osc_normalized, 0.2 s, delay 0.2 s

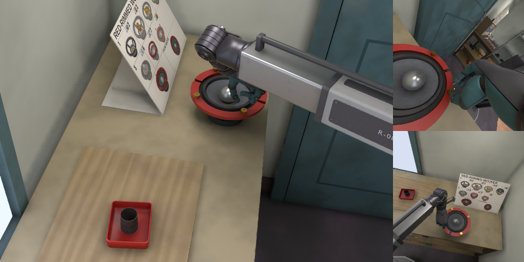R 608 -252 151, -1 -1 -100, -84 -55 1, 26, tips 15 27 122, 24 68 123, 6 68 123, -8 31 78, -18 32 70. Base. Camera 383 818 1059, 23 -68 -70, -92 -37 7

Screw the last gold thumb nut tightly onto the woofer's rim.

[0.039, -0.060, 0.091, 0.008, 0.005, 0.543, -0.28, 0.001, -0.044, -0.001, 0.004, 0.044, 0.000, 0.000, 0.042, -0.002, 0.000, 0.000, 0.000, 0.000, 0.000, 0.000, 0.000, 0.000, 0.000]
